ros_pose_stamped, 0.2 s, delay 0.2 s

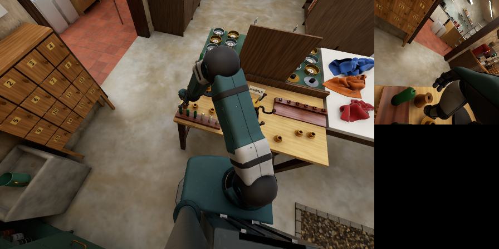R 550 295 80, 7 -10 -99, 77 64 -1, 46, tips 15 16 124, 24 77 125, 6 77 125. Base. Camera 1 184 886, 43 7 -90, 17 -98 0
pose: {position: {x: 0.5495, y: 0.2954, z: 0.0799}, orientation: {x: 0.426, y: 0.903, z: -0.029, w: 0.053}}
gripper: {position: 0.0459}
thumb: {thumb_x: 0.0152, thumb_y: 0.0164, thumb_z: 0.1242}
index: {index_x: 0.0237, index_y: 0.0771, index_z: 0.1251}
middle: {middle_x: 0.0063, middle_y: 0.0774, middle_z: 0.1251}
base: {forward: 0.0000, left: 0.0000, turn_left: 0.000}

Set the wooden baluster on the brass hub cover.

pose: {position: {x: 0.5489, y: 0.2948, z: 0.0665}, orientation: {x: 0.425, y: 0.903, z: -0.028, w: 0.053}}
gripper: {position: 0.0463}
thumb: {thumb_x: 0.0155, thumb_y: 0.0162, thumb_z: 0.1242}
index: {index_x: 0.0235, index_y: 0.0779, index_z: 0.1253}
middle: {middle_x: 0.0063, middle_y: 0.0781, middle_z: 0.1253}
